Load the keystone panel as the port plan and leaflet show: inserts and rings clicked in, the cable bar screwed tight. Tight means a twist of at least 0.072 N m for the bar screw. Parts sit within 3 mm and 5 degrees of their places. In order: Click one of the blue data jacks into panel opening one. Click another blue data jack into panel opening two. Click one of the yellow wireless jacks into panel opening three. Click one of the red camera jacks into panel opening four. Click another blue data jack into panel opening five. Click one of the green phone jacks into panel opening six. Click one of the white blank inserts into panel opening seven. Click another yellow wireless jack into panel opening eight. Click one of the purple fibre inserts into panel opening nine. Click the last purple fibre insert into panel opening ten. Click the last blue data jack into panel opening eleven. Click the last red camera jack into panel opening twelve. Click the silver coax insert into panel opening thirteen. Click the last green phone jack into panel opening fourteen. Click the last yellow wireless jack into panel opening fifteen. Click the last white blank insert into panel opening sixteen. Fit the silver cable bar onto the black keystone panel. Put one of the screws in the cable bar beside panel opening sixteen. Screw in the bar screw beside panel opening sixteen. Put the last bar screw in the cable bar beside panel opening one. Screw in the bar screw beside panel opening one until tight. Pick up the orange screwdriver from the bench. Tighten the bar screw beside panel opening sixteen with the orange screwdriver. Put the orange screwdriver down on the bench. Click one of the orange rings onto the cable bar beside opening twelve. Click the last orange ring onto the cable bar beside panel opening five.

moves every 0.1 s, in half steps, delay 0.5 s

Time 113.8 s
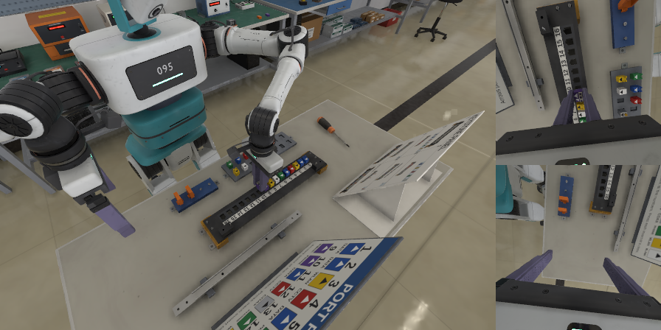C550 R426613311500600500562500421128e353563306 L508655355500600501439499580021e532571424

L499518501
L497522500
L500522500
L501524501
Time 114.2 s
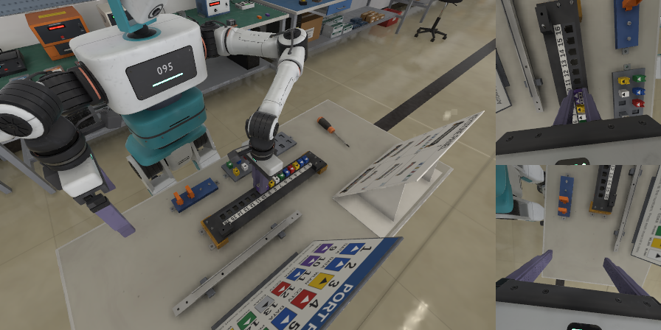C550 R426613311500600500562500421128e353563306 L508657355500600501439499579021e532572423

L501522501
L501524501
L501522501
L501510501
